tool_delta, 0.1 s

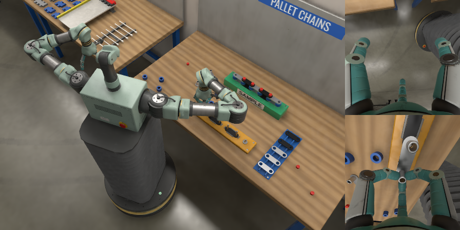R 129 1380 1009, 3 100 -3, -86 1 -51, 12, tips 0 -14 132, 12 7 132, -12 6 132. L -544 1284 1288, 0 100 0, 93 0 -36, 142, tips 0 82 147, 71 -41 147, -71 -41 147. Base. Camera 2294, -3 83 56, 100 4 0

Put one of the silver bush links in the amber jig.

R500500504500502500488t500513490i482490484m520489482 L500500500500500500500 B500500500
